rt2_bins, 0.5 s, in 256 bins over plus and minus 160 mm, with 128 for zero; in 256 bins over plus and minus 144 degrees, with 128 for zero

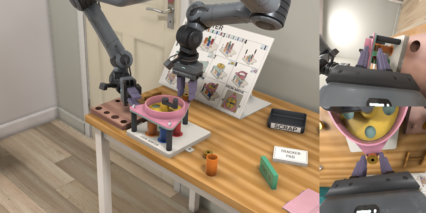R 307 1 116, 0 0 -100, -9 100 0, 37. L 185 124 86, -41 -91 0, 1 0 -100, 26. Base. Camera -777 -927 770, 64 63 -44, 70 -71 2

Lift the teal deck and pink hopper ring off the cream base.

0 128 128 128 128 128 134 255 128 128 128 128 128 128 185 128 128 128
